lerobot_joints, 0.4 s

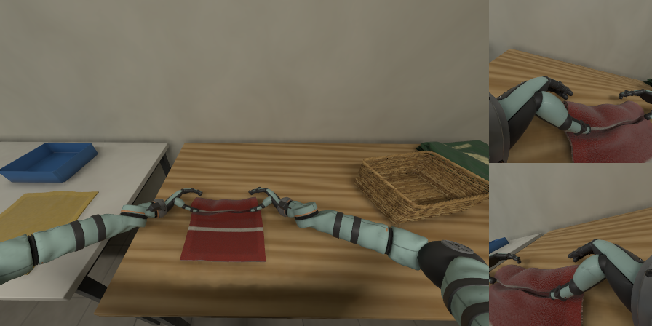R joints 55 47 -67 91 1 -8 139, 565 -29 34, 2 91 -42, 100 -1 3, 68, tips 13 -1 105, 17 80 107, 4 80 105. L joints 51 65 -68 89 17 15 116, 562 178 33, 3 -91 -42, -100 -2 -4, 63, tips 13 -2 105, 18 -77 106, 4 -78 105. Torso joints 211. Base. Head 0 30. Camera 172 0 543, 77 0 -64, 0 -100 0
{"right_j1.pos": 54.6, "right_j2.pos": 46.9, "right_j3.pos": -66.9, "right_j4.pos": 91.2, "right_j5.pos": 1.0, "right_j6.pos": -7.7, "right_j7.pos": 139.4, "right_grip.pos": 85, "right_thumb_x.pos": 12.6, "right_thumb_y.pos": -1.1, "right_thumb_z.pos": 104.6, "right_index_x.pos": 17.1, "right_index_y.pos": 79.5, "right_index_z.pos": 107.0, "right_middle_x.pos": 3.9, "right_middle_y.pos": 79.7, "right_middle_z.pos": 105.0, "left_j1.pos": 50.7, "left_j2.pos": 64.7, "left_j3.pos": -68.5, "left_j4.pos": 89.2, "left_j5.pos": 17.2, "left_j6.pos": 15.5, "left_j7.pos": 115.9, "left_grip.pos": 78, "left_thumb_x.pos": 13.1, "left_thumb_y.pos": -1.7, "left_thumb_z.pos": 105.5, "left_index_x.pos": 17.8, "left_index_y.pos": -76.6, "left_index_z.pos": 105.8, "left_middle_x.pos": 3.8, "left_middle_y.pos": -78.4, "left_middle_z.pos": 105.1, "t1.pos": 211.1, "forward.pos": 0.0, "left.pos": 0.0, "turn_left.pos": 0.0, "pan.pos": -0.1, "tilt.pos": 29.9}

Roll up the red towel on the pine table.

{"right_j1.pos": 53.0, "right_j2.pos": 45.4, "right_j3.pos": -66.0, "right_j4.pos": 89.1, "right_j5.pos": -0.4, "right_j6.pos": -6.3, "right_j7.pos": 138.1, "right_grip.pos": 76, "right_thumb_x.pos": 12.7, "right_thumb_y.pos": 2.9, "right_thumb_z.pos": 104.8, "right_index_x.pos": 17.4, "right_index_y.pos": 83.8, "right_index_z.pos": 105.5, "right_middle_x.pos": 3.9, "right_middle_y.pos": 78.3, "right_middle_z.pos": 105.0, "left_j1.pos": 48.4, "left_j2.pos": 62.7, "left_j3.pos": -66.3, "left_j4.pos": 87.1, "left_j5.pos": 11.7, "left_j6.pos": 16.1, "left_j7.pos": 119.0, "left_grip.pos": 85, "left_thumb_x.pos": 13.1, "left_thumb_y.pos": 1.3, "left_thumb_z.pos": 104.6, "left_index_x.pos": 17.8, "left_index_y.pos": -80.1, "left_index_z.pos": 105.0, "left_middle_x.pos": 3.8, "left_middle_y.pos": -80.2, "left_middle_z.pos": 105.0, "t1.pos": 211.7, "forward.pos": -0.1, "left.pos": 0.0, "turn_left.pos": 0.0, "pan.pos": -0.1, "tilt.pos": 30.1}
